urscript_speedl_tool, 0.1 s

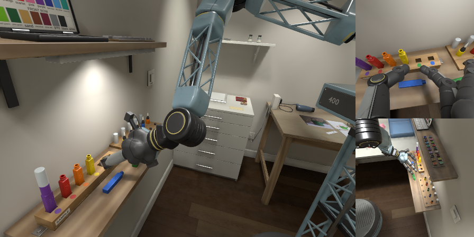R -181 360 469, -77 58 27, 42 15 89, 25, tips 0 -25 176, 30 121 160, 0 23 178, -30 119 161. Base. Camera 443, 3 41 91, 100 -7 0

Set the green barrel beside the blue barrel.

speedl(in_tool([0.003, 0.135, -0.028, -0.31, -0.86, 1.06]), a=5)
rq_move(212)
set_thumb([0.000, 0.000, 0.000])
set_index([0.000, 0.010, -0.008])
set_middle([0.000, 0.000, 0.000])
set_ring([0.000, 0.000, 0.000])
set_base([0.000, 0.000, 0.00])
